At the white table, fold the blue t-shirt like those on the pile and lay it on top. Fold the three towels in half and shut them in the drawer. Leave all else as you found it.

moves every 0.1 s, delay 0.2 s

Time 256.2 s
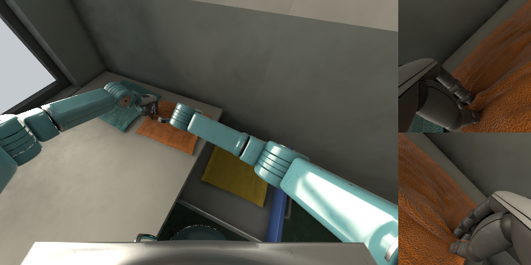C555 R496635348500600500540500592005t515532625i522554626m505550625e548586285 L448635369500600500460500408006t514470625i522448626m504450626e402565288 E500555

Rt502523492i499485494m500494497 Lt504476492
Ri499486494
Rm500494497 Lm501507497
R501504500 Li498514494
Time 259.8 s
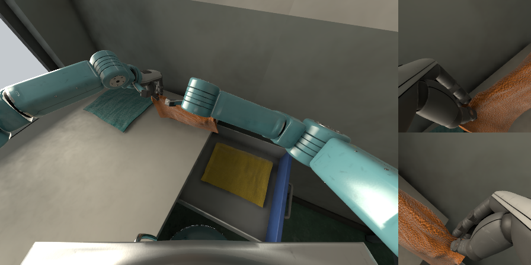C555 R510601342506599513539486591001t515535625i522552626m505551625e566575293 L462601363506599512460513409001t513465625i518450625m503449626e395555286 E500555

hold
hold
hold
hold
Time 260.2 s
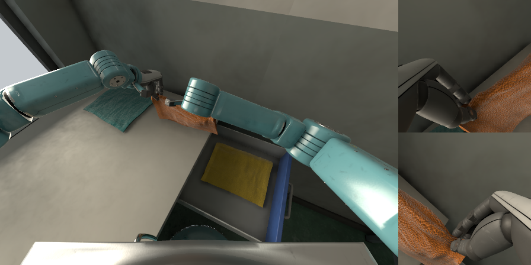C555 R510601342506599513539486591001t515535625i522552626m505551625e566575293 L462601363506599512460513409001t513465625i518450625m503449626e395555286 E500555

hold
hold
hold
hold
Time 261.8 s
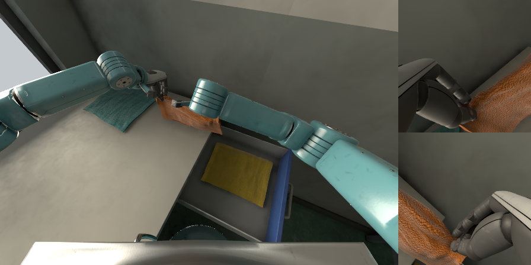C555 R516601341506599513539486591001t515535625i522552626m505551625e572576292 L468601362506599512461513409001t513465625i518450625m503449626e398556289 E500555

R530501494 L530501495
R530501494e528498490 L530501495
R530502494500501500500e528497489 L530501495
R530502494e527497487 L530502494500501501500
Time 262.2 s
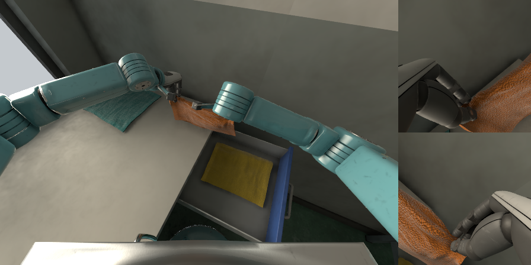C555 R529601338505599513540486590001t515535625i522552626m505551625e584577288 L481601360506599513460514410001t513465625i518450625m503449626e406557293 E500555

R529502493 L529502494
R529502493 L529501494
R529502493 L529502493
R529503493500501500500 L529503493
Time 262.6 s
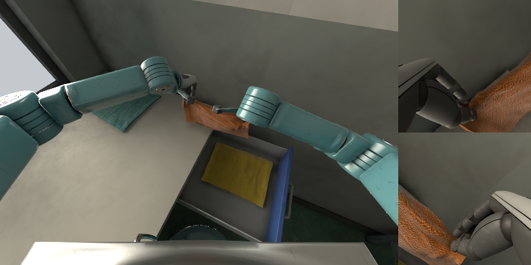C555 R542602336505599514541485590001t515535625i522552626m505551625e596576282 L494602358505599512459513410001t513465625i518450625m503449626e415559297 E500555

R530505492 L530505492e523502505
R531508491 L531507491e524503504
R532510491 L532510491e526506502
R532512491 L532512491e527508500
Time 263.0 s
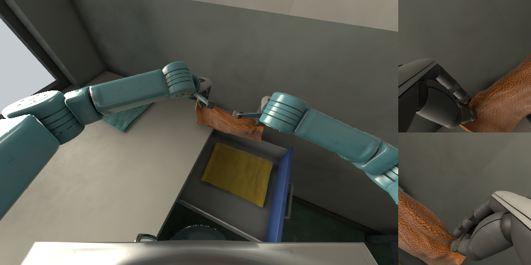C555 R554603333505599514542485590001t515535625i522552626m505551625e607575274 L507603355505599512459513410001t513465625i518450625m503449626e426560299 E500555

R531514491 L530514491e526508499
R528516491 L527516491e524509498
R524517492 L523517493e521509496
R520518494 L519519494e518509495
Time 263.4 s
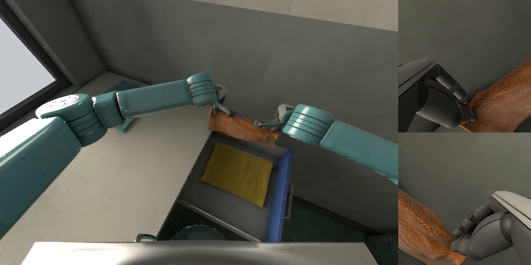C555 R568608329505599514542485590001t515535625i522552626m505551625e618571263 L520608351505599512459513410001t513465625i518450625m503449626e437563300 E500555

R516521495499500500500 L515521495
R512524496 L511524496
R508528498499500500500 L508528498
R506531498 L506531498499500500500
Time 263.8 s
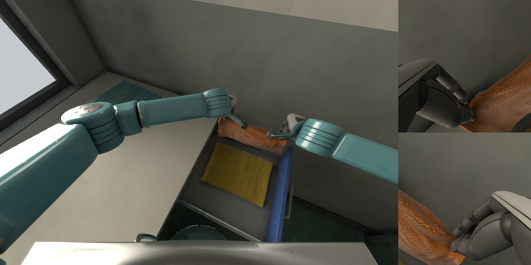C555 R577617326505599513542486590001t515535625i522552626m505551625e624568255 L529616348505599512459513410001t513465625i518450625m503449626e446567298 E500555

R503531496499500500500e498507497 L502531497
R500529494499500500500e497507498 L499529494499500500500
R495526488499500501500 L494526488499500501500
R491524482498500501500 L492523482499501501500
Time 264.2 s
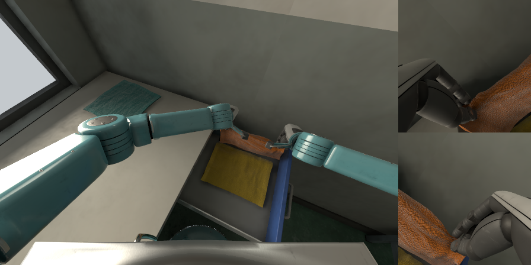C555 R579629325505599512542487590001t515535625i522551626m505551625e624571252 L531629347505599511459512410001t513465625i518450625m503449626e450573294 E500555

R490520478 L490520479498500501500e487511495
R490517477498500501500 L489517478e486509496
R489515476498500501500 L488515476498500501500
R489513475498500501500 L488514475498500501500
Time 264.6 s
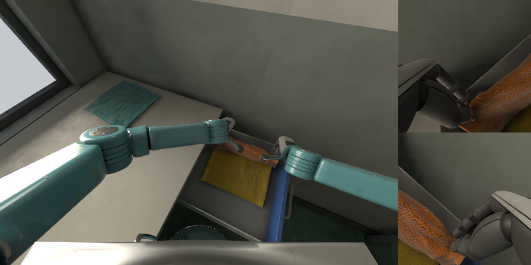C555 R576639318504599510542489590001t515535625i522551626m505551625e622575250 L528639340504600509458510410001t513465625i518450625m503449625e448578292 E500555

R489514474497500501500 L488514474497500501500
R489514475497500501500 L488514475497500502500
R489515476496500501500 L489514476496500502500
R489515476496500501500 L489515476496500502500
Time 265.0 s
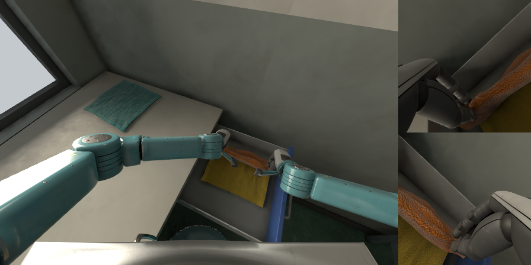C555 R571646307502600506542493591001t515535625i522551626m505551625e621578246 L523645329503600506459507409001t513465625i518450625m503449625e441583289 E500555

R489515476496500502500 L489515477496500502500e490506494
R490516476496500502500 L489516477496500502500e491505494
R490517477496500502500 L489517478496500502500e492506493
R490517478496500502500 L490517478496500502500e493507493
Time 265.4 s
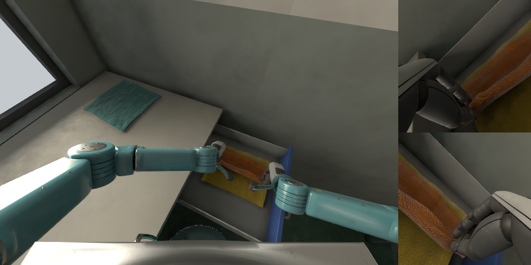C555 R566652296500600501542499591001t515535625i522551626m505551625e619582243 L519652318500600501458501409001t513465625i518450625m503449625e437587286 E500555

R492514483496500501500 L492514483496500501500
R495510488497500501500e498503500 L495510489497500501500
R498505494 L497505494
hold
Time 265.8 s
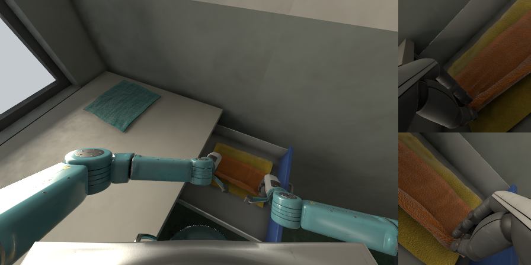C555 R562659287498600495542505591001t515535625i522551626m505551625e617585241 L514658309498600495458495409001t513465625i518450625m503449625e434589283 E500555

hold
R500500500
Rm500493497 Lm501507497
R499500499t501512496i498496498m499501499 L500501499t504487495i503505498m501499499
R499501498499499500500t500495499i499513501m499512500 L499502498t503505499i503485502m501488500
R499502498t500482499i500526500m499523500 L499502498499501500500t502518500i502476501m501478500
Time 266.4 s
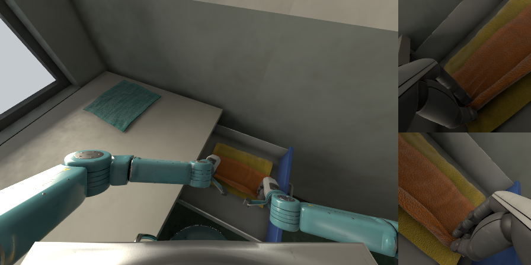C555 R561660286497600494542506591001t515534625i522551626m505551625e617586241 L514660308497600494459493409001t513465625i518450625m503449625e434590282 E500555

R499501498t500479500i499522500m500521500 L499501498t501521500i501476500m500479500
R498500496499500501500i500518499 L499500496499500501500t500517500i500483498m500485500
R497499495498500501500t500493500i500507499m500509500 L498500494499500501500t500507500m500491500
R497498494498500501500t500499500m500505500 L498499493498500501500i500497499
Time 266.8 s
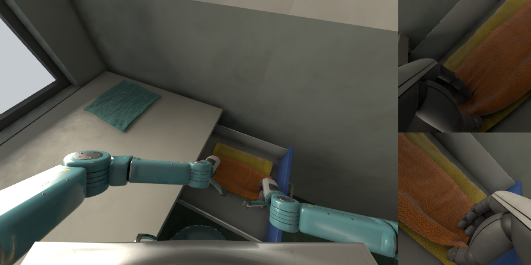C555 R561661285497600493541507591039t515519624i521574626m504572625e617586241 L513660307497600493458493410039t515481625i521427626m504428625e433590282 E500555

R496498493498500501500 L497498493497500501500i500499500
R497498493497501501500 L497497493497500501500
R497498493496500502500 L497497493496500502500
R496497492496500502500 L496498492496500502500
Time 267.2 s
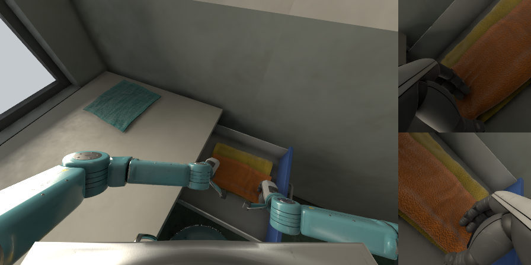C555 R559660282496599490541511590048t515515624i521578625m504578625e617586240 L512660304495599490458489410048t515485625i521422625m504422625e433590282 E500555

R496497491496500502500 L496498491496500502500
R495498489496500502500 L495498489496500502500
R495498489497500501500 L495498489
R495497489498500501500 L495497490498500501500
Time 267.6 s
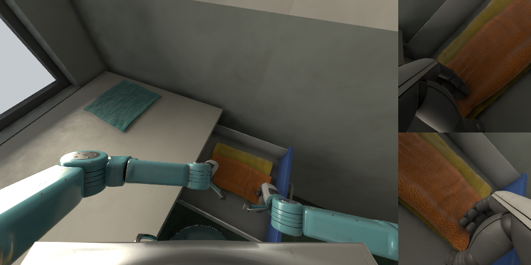C555 R558659278493598484541517590048t515515624i521578625m504578625e617585240 L510659300492598484459483411048t515485625i521422625m504422625e432590282 E500555

R496497491498500501500 L496497491498500501500
R498499495 L498498495
hold
hold
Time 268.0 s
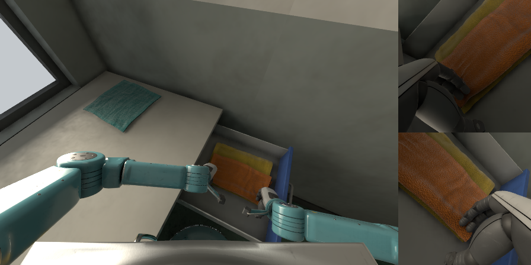C555 R556658274491598481541521589048t515515624i521578625m504578625e617586239 L508658296491598481459479411048t515485625i521422625m504422625e430590281 E500555

hold
R500489502502500499500t500495500i500505500m500505500 L501489501501500499500t500505500i500495500m500495500e498495504
R502477505504500498500t500489500i500511500m500511500 L502478504503500498500t500510500i500489500m500489500e496491507
R506467513506500497500t500484500i500516500m500515500 L505468513506500497500t500515500i500484500m500484500e498489510
R510463521507500497500t500482500i499514501m500517500 L509463520507500497500t500518500i500486501m500482500e501487512
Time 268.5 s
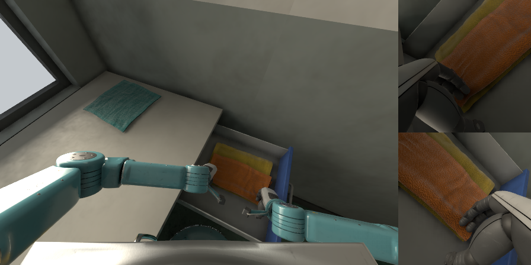C555 R556656274492598482541520589049t515515624i522579625m504579625e617585239 L508656296492598482459480411050t515486625i521421625m504421625e430589282 E500555

R512462527507500497500t500482499i499514500m500518500 L512462527507500497500t501517499i500485500m500482500e505485514
R513463530507500497500t500487498i500509499 L513464530507500497500t500513498m500487500e507484514
R511469529506500497500i500508498 L508467531506500497500i500492498e503483513
R506476526504500497500 L500471532504500498500t500503499
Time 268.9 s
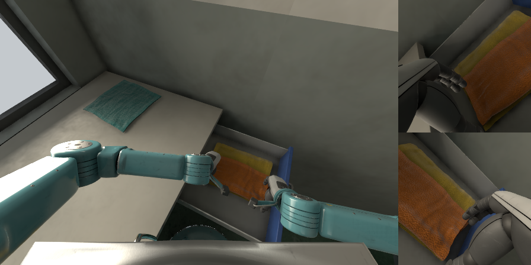C555 R560641282496600492541510591089t515494624i521598626m504599626e621581242 L512641304496600491458490410090t515506625i521402626m504401626e430584287 E500555

R499482523503500498500t500499500 L486476535503500498500
R494487522503500499500 L474481537503501499500
R493491519 L468486536503501499500
R492494516e492504515 L467491534
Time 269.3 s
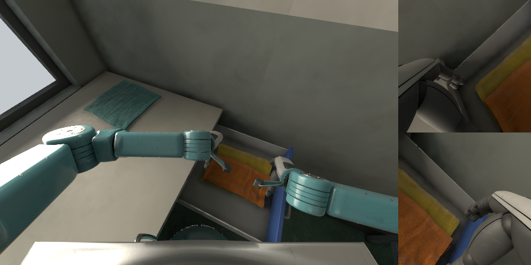C555 R562630294499600498542502591096t515487623i521605624m504606626e621578247 L512629318499600498458498409096t515512623i521398625m504394626e428577292 E500555

R493495515 L465494533501500499500
R492496514 L464495533502501499500e472485497
R492497513 L462496532e474485496
R492497513 L461498530501501500500e476487495
